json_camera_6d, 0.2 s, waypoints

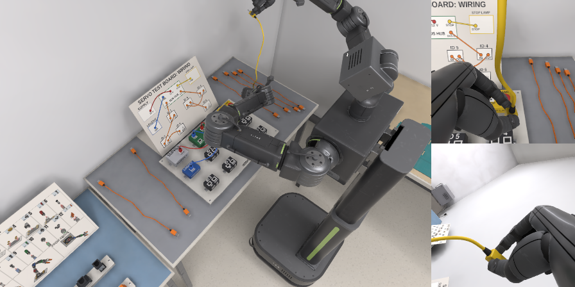R 138 -471 1116, -65 58 49, -51 13 -85, 2, tips 13 27 105, 13 47 106, 6 38 53, -8 36 47, -18 35 43. L 168 -221 1393, 36 -1 93, 90 26 -34, 3, tips 15 -28 104, 15 -47 105, 5 -38 52, -8 -35 47, -18 -35 43. Base. Camera 2067, -2 -55 -84
{"right": {"position": [0.138, -0.471, 1.116], "rotation": [0.557, 0.803, -0.211, -0.512, 0.133, -0.848], "gripper": 0.002, "thumb": [0.013, 0.027, 0.105], "index": [0.013, 0.047, 0.106], "middle": [0.006, 0.038, 0.053], "ring": [-0.008, 0.036, 0.047], "little": [-0.018, 0.035, 0.043]}, "left": {"position": [0.168, -0.221, 1.393], "rotation": [0.242, -0.965, -0.102, 0.902, 0.263, -0.342], "gripper": 0.003, "thumb": [0.015, -0.028, 0.104], "index": [0.015, -0.047, 0.105], "middle": [0.005, -0.038, 0.052], "ring": [-0.008, -0.035, 0.047], "little": [-0.018, -0.035, 0.043]}, "base": [0.000, 0.000, 0.000]}

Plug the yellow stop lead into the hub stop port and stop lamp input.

{"right": {"position": [0.138, -0.471, 1.116], "rotation": [0.557, 0.803, -0.212, -0.513, 0.132, -0.848], "gripper": 0.000, "thumb": [0.016, 0.047, 0.097], "index": [0.017, 0.028, 0.097], "middle": [0.006, 0.038, 0.053], "ring": [-0.008, 0.036, 0.047], "little": [-0.018, 0.034, 0.043]}, "left": {"position": [0.164, -0.218, 1.395], "rotation": [0.219, -0.949, -0.229, 0.898, 0.287, -0.333], "gripper": 0.001, "thumb": [0.017, -0.046, 0.098], "index": [0.017, -0.029, 0.097], "middle": [0.005, -0.038, 0.052], "ring": [-0.008, -0.035, 0.048], "little": [-0.018, -0.035, 0.043]}, "base": [0.000, 0.000, 0.000]}
